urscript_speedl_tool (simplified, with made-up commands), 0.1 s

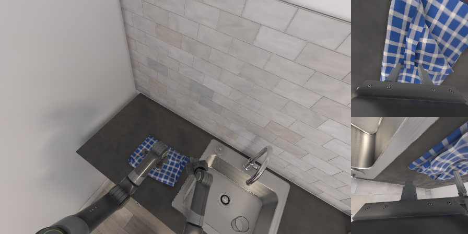R 152 1012 387, -17 68 71, -97 0 -23, 0. L -30 1053 370, 0 100 -1, 25 1 97, 47. Camera 1267, 5 83 56, 100 -6 0

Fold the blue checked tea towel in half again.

right: speedl(in_tool([0.000, 0.000, 0.000, 0.00, 0.00, 0.00]), a=5)
right: rq_move(255)
left: speedl(in_tool([0.008, -0.004, 0.038, 0.00, 0.00, 0.00]), a=5)
left: rq_move(147)
